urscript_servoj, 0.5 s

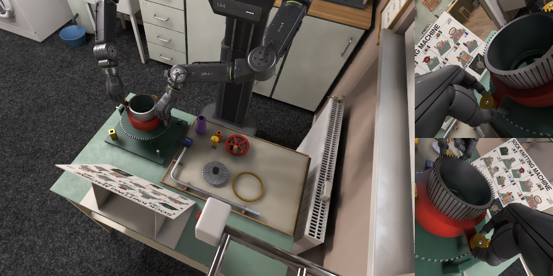R joints 72 67 -108 86 111 -22 -39, 507 -346 171, 0 0 -100, 77 64 0, 10, tips 11 22 104, 14 53 105, 5 37 59, -8 34 53, -17 33 48. L joints 62 -2 -96 72 28 -61 71, 508 -147 169, 0 0 -100, -94 35 0, 11, tips 13 -23 104, 14 -56 105, 5 -36 60, -8 -34 53, -18 -33 49. Torso joints 841. Base. Camera 1046 237 981, -52 -18 -83, -38 92 4
servoj([1.2551, 1.1638, -1.8804, 1.5077, 1.9426, -0.3792, -0.6875]) # right
rq_move(224) # right
set_thumb([0.011, 0.022, 0.104]) # right
set_index([0.014, 0.053, 0.105]) # right
set_middle([0.005, 0.037, 0.059]) # right
set_ring([-0.008, 0.034, 0.053]) # right
set_little([-0.017, 0.033, 0.048]) # right
servoj([1.0743, -0.0318, -1.6742, 1.2587, 0.4930, -1.0590, 1.2410]) # left
rq_move(222) # left
set_thumb([0.013, -0.023, 0.104]) # left
set_index([0.014, -0.056, 0.105]) # left
set_middle([0.005, -0.036, 0.060]) # left
set_ring([-0.008, -0.034, 0.053]) # left
set_little([-0.018, -0.033, 0.049]) # left
set_torso([0.841])
set_base([0.000, 0.000, 0.0000])

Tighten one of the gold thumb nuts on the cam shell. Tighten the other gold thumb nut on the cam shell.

servoj([1.2561, 1.1612, -1.8832, 1.5058, 1.9392, -0.3758, -0.6765]) # right
rq_move(255) # right
set_thumb([0.019, 0.060, 0.084]) # right
set_index([0.021, 0.015, 0.082]) # right
set_middle([0.005, 0.037, 0.054]) # right
set_ring([-0.008, 0.034, 0.049]) # right
set_little([-0.018, 0.033, 0.044]) # right
servoj([1.0750, -0.0309, -1.6735, 1.2562, 0.4949, -1.0563, 1.2380]) # left
rq_move(255) # left
set_thumb([0.017, -0.061, 0.084]) # left
set_index([0.019, -0.020, 0.085]) # left
set_middle([0.005, -0.036, 0.055]) # left
set_ring([-0.008, -0.033, 0.049]) # left
set_little([-0.017, -0.033, 0.044]) # left
set_base([0.000, 0.000, 0.0002])
